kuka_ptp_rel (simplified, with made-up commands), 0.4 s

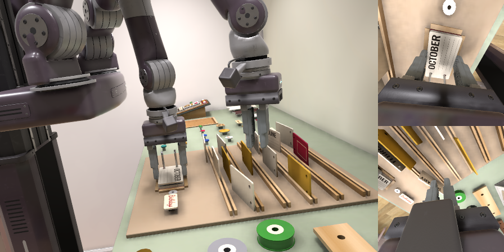R joints 17 20 46 82 0 32 -78, 431 -305 118, 0 0 -100, 87 -49 0, 14. L joints -62 64 -7 104 2 20 149, 254 -181 34, -2 0 -100, -100 2 2, 55. Torso joints 747. Base. Camera 275 -832 292, 5 97 -23, 99 -9 -12

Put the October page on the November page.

L: PTP_REL {A1 0.02, A2 0.31, A3 0.02, A4 -0.33, A5 0.05, A6 0.09, A7 -0.08}
L: GRIP(70.2)
